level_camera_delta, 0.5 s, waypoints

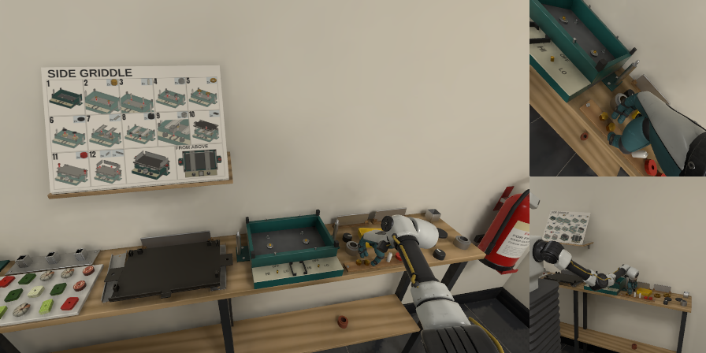R 359 639 572, 0 100 0, -41 0 91, 25, tips 15 27 124, 24 67 125, 6 66 125, -10 40 66, -21 39 60. Base. Head -13 28. Camera 680, 0 49 87, 100 0 0

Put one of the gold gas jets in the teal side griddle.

R500523500500500500501t500500500i500500500m500500500r500500500l500500500
